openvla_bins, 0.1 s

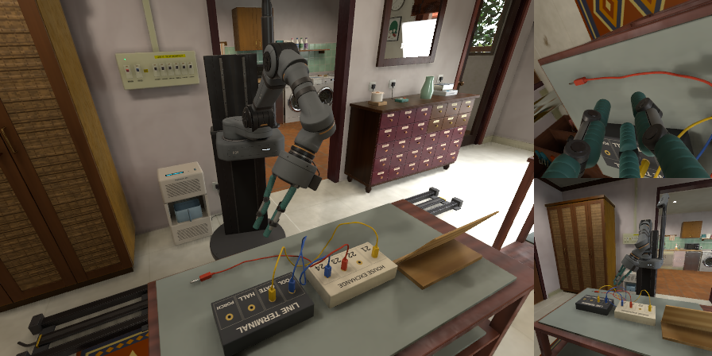R -5 128 658, -44 89 12, 56 16 81, 27. Base. Camera 521, -4 -90 -44

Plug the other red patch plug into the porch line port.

118 132 127 133 115 131 55 128 128 128
